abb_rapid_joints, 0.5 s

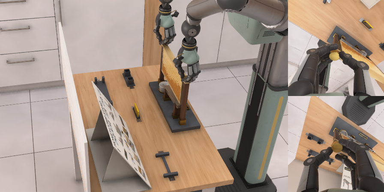R joints 115 49 -119 134 -72 5 47, 391 -224 285, 0 0 -100, -56 83 0, 21, tips 0 -17 144, 23 16 146, 0 22 148, -23 3 142. L joints 122 23 -125 129 -55 10 -50, 392 107 284, -1 0 -100, 50 -87 0, 22, tips 0 16 143, 23 -3 142, 0 -23 146, -23 -15 146. Torso joints 853. Base. Camera 986 1497 1266, -23 -78 -59, -97 26 3
T_ROB_R: MoveAbsJ [115.4,49.2,-119.3,133.7,-71.8,5.3,47.2], vmax, fine, tool0;
T_ROB_R: g_MoveTo 20.8;
T_ROB_R: Set_thumb [0.0,-16.7,144.3];
T_ROB_R: Set_index [23.0,15.8,146.3];
T_ROB_R: Set_middle [0.0,21.8,147.5];
T_ROB_R: Set_ring [-23.0,2.9,142.3];
T_ROB_L: MoveAbsJ [121.7,23.1,-125.5,129.4,-55.3,9.8,-50.1], vmax, fine, tool0;
T_ROB_L: g_MoveTo 21.8;
T_ROB_L: Set_thumb [0.0,16.4,143.2];
T_ROB_L: Set_index [23.0,-3.5,141.6];
T_ROB_L: Set_middle [0.0,-23.0,146.4];
T_ROB_L: Set_ring [-23.0,-14.6,146.3];
Set_torso [853.2];
Set_base [0.0,0.0,0.0];

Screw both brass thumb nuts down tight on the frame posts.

T_ROB_R: MoveAbsJ [114.3,50.8,-117.8,134.2,-73.5,4.9,113.3], vmax, fine, tool0;
T_ROB_R: g_MoveTo 6.0;
T_ROB_R: Set_thumb [0.0,5.9,133.3];
T_ROB_R: Set_index [23.0,2.8,141.3];
T_ROB_R: Set_middle [0.0,1.6,140.5];
T_ROB_R: Set_ring [-23.0,3.6,141.9];
T_ROB_L: MoveAbsJ [125.4,19.7,-129.4,129.9,-49.5,10.4,-114.6], vmax, fine, tool0;
T_ROB_L: g_MoveTo 7.2;
T_ROB_L: Set_thumb [0.0,-1.6,135.2];
T_ROB_L: Set_index [23.0,-3.2,141.5];
T_ROB_L: Set_middle [0.0,-6.1,140.4];
T_ROB_L: Set_ring [-23.0,0.5,140.2];
Set_base [0.0,-0.1,0.0];
